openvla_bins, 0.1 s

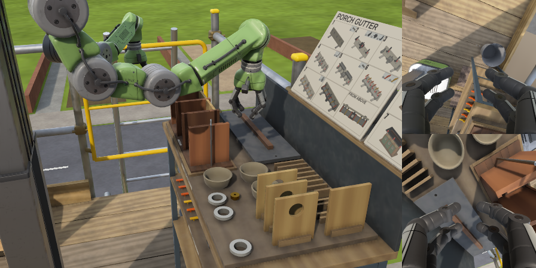R 144 -72 1273, -1 81 59, -97 -16 20, 22, tips 18 -19 146, 18 19 146, -18 19 147, -18 -19 146. L -277 -225 1775, 2 90 43, 85 -24 47, 46, tips 18 31 146, 18 -31 147, -18 -31 147, -18 31 147. Base. Camera 685, -2 -90 -43

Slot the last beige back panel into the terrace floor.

140 136 111 128 139 134 45 128 128 128 128 128 128 128 128 128 128 128 128 128 128 128 128 128 128 94 128 128 128 128 128 128 128 128 128 128 128 128 128 128 128
